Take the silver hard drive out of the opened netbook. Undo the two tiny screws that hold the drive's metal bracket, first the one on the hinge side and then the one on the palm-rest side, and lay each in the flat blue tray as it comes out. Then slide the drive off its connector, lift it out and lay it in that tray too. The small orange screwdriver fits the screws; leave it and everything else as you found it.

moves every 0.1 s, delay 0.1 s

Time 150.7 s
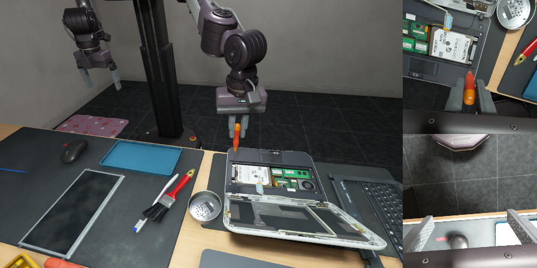C538 R409577420500600500597500478110e374542501 L523583353500600499401500490017e493502434

hold
hold
hold
hold
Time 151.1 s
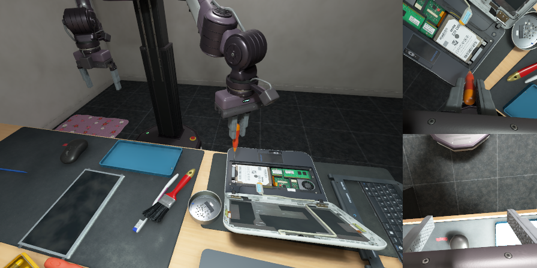C538 R409577420500600500597500478110e374542501 L523583353500600500408500462017e493501433

L498497504
L498494504500503500500
L498494503500523500500
L498496504500545499500
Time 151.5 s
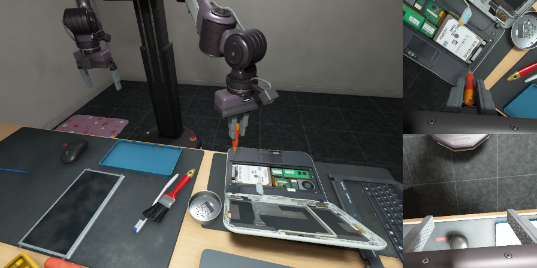C538 R409577420500600500597500478110e374542501 L523583353500600500407500464017e492503434

L498497505500555499500e504518510
L499498504500557500500e507513510
L500498503500557501500e509504507
L499498503500556501500
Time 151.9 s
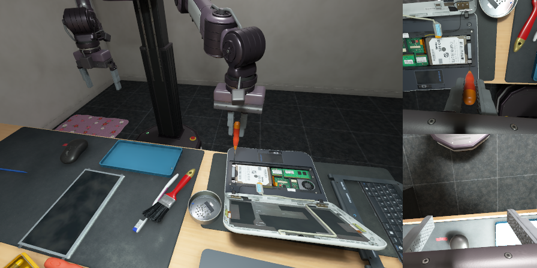C538 R409577420500600500597500478110e374542502 L522582353501600500408501539017e493510438

L499498503500556500500
L498498503500556500500
L499498503500556500500
L499498503500556501500
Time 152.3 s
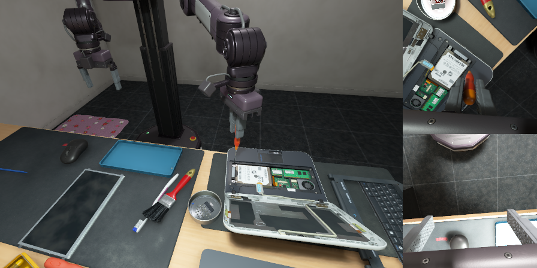C538 R409577420500600500597500478110e374542501 L522582354501600500470500595017e497511440

L499498502500556501500e511478492
L499498503500556500500
L499498504500556500500
L498497503500556500500e503485493
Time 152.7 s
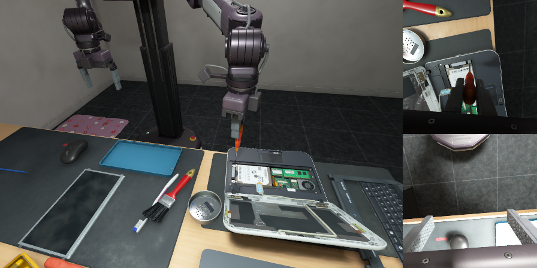C538 R409577420500600500597500478110e374542502 L523582353500600500553500585017e501505438

L499497503500556500500e500493497
L498498503500557500500e499498499
L498498503500557500500e499498499
L499497503500556500500e498498498
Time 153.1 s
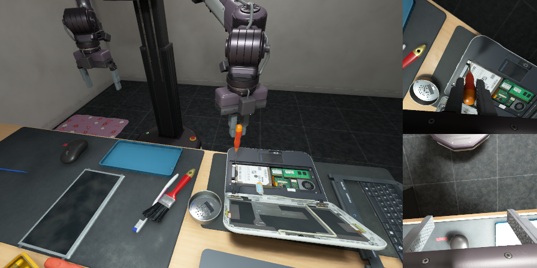C538 R409577420500600500597500478110e374542502 L523582353500600500599500515017e502502437

L498497503500556500500e498498499
L498498503500557499500e498499499
L498498503499557499500e499499499
L498498503500557500500e499497499
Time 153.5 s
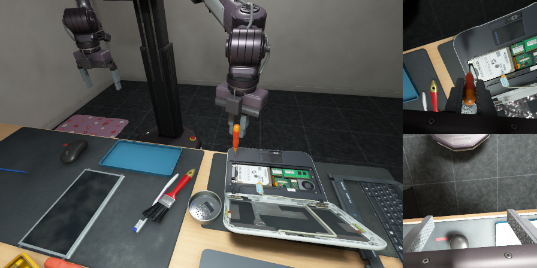C538 R409577420500600500597500478110e374542502 L523582353500600500576500435017e502502437

L499498504500557500500e499496497
L498498503500557500500e499498499
L499497503499556500500e499499499
L498498503499556500500e499498498
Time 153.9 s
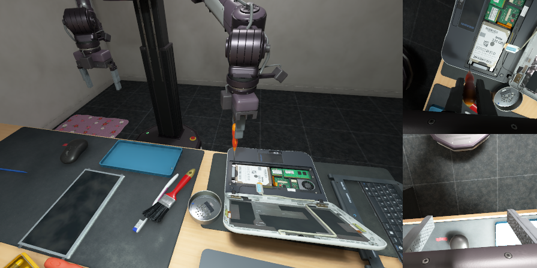C538 R409577420500600500597500478110e374542502 L523582353500600500499500400017e502502437

L498498503500557499500e499496498
L498498503500557499500e499497498
L498497503500557500500e499497498
L498497504500553500500
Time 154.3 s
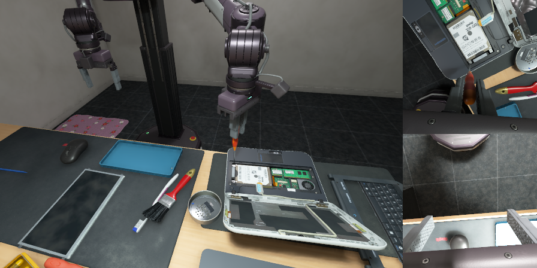C538 R409577420500600500597500478110e374542502 L523582353500600500424500435017e502502437

L498498504499533500500
hold
L498498504500501500500
L498497503
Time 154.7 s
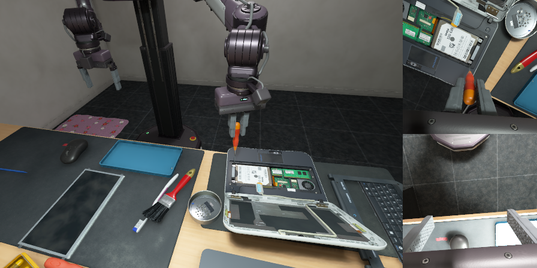C538 R409577420500600500597500478110e374542501 L523582353500600499402500481017e503501436

L498497503500500500500
hold
hold
L499500504
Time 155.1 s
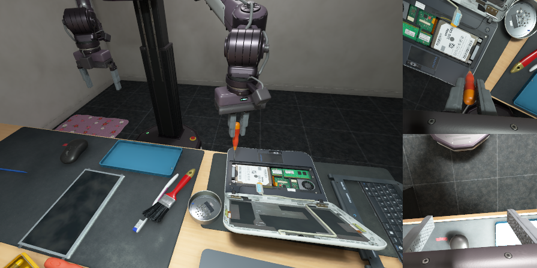C538 R409577420500600500597500478110e374542501 L522582353500600500402500481017e503500436

L499501503e496501499
L498502503e496503500
L497502504500499500500e496503500
L498501504500489500500
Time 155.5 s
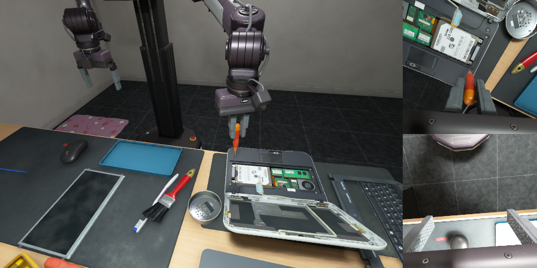C538 R409577420500600500597500478110e374542502 L523583353500600500402500481017e502501436

L498501504500478500500
L498501504500470500500
L498501504500465500500
L498501504500461500500
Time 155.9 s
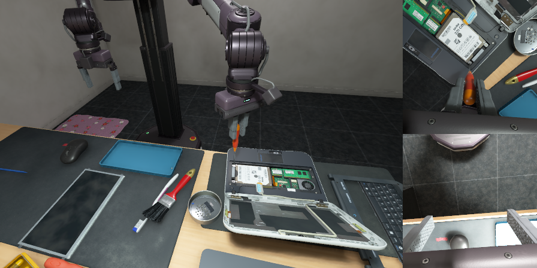C538 R409577420500600500597500478110e374542501 L523583353500600500415500448017e501504437

L498501504500458500500
L498501504500457500500
L498501504500455500500
L499501504500452500500
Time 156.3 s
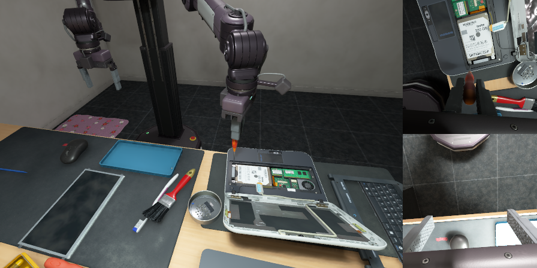C538 R409577420500600500597500478110e374542501 L523583353500600500462500408017e498508439

L499501503500450501500
L499501503500448500500
L498501503500446500500
L498501503499444500500
